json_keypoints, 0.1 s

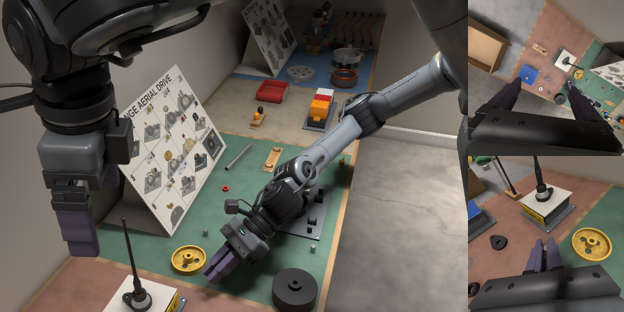R 504 139 50, 53 63 -57, 77 -64 0, 11. L 525 392 436, 11 -5 -99, 33 -94 8, 94. Base. Camera 259 680 750, 28 -78 -57, -95 -33 -1
{"right": {"points": [440.8, 64.0, 118.8, 492.4, 149.1, 50.0, 515.9, 129.4, 50.1]}, "left": {"points": [512.0, 398.2, 555.4, 543.7, 338.8, 440.9, 505.7, 445.9, 431.6]}, "base": [0.0, 0.0, 0.000]}

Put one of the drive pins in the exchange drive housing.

{"right": {"points": [437.0, 50.5, 161.1, 489.5, 134.8, 92.4, 510.7, 117.2, 92.4]}, "left": {"points": [512.0, 398.0, 555.3, 543.6, 338.6, 440.8, 505.7, 445.8, 431.5]}}
